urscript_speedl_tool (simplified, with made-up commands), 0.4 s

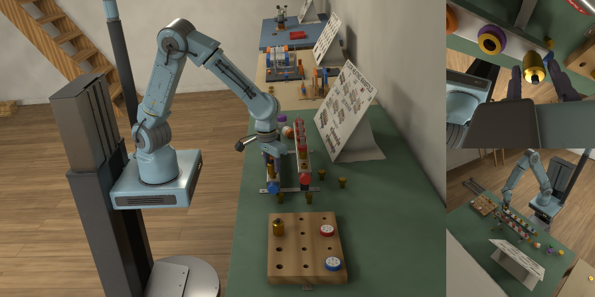R 71 652 1187, 0 100 1, 52 1 -85, 41. Base. Camera 1591, -5 44 90, 99 11 0

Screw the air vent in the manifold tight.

speedl(in_tool([-0.033, 0.016, -0.001, 0.01, 0.01, -2.04]), a=5)
rq_move(111)
set_base([0.000, 0.000, 0.000])
